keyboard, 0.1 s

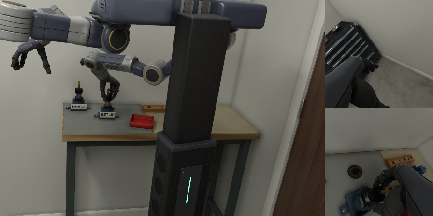R -198 602 1591, 0 100 0, 63 0 78, 27, tips 11 26 124, 25 67 125, 5 68 125, -10 43 56, -22 42 51. L -434 390 1254, 3 99 14, 97 0 -25, 96, tips 15 12 123, 21 -106 124, 4 -106 125, -13 -107 122, -28 -104 102. Base. Camera 704, 4 37 93, 99 -11 0

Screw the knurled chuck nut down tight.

R> x13 thumb -3 -10 2 index 1 5 1 middle 0 6 2
